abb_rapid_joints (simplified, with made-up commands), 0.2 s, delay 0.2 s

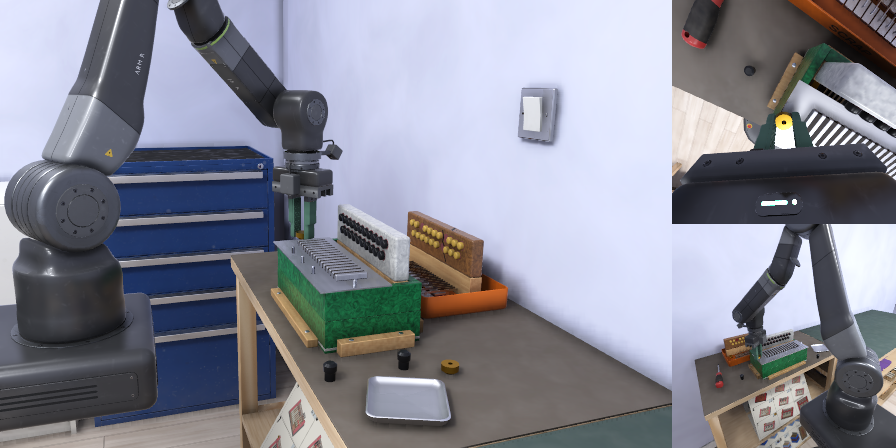R joints -30 31 100 0 49 -4, 453 155 115, 0 0 -100, 57 -82 0, 22. Torso joints 487. Base. Camera 161 -893 387, 32 92 -23, 95 -32 1
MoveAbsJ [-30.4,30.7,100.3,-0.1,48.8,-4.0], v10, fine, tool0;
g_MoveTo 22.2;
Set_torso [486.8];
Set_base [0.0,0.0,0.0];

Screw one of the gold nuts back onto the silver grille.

MoveAbsJ [-30.4,30.7,100.2,-0.2,49.1,49.0], v10, fine, tool0;
g_MoveTo 0.3;
